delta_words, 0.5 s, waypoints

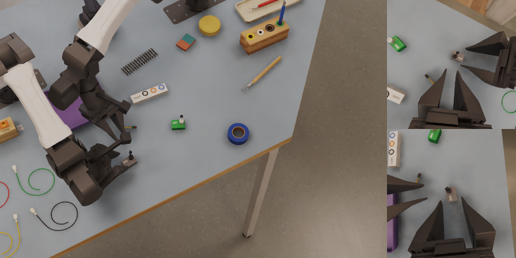R -154 1470 687, 42 85 31, 58 1 -81, 43. L -159 1445 746, 35 85 -39, -74 -1 -67, 22. Camera 1506, 2 88 47, 100 -2 0

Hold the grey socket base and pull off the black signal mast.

R right 1 down 19 away 2 tipaway 0 L right 8 near 14 tipnear 1 cw 1
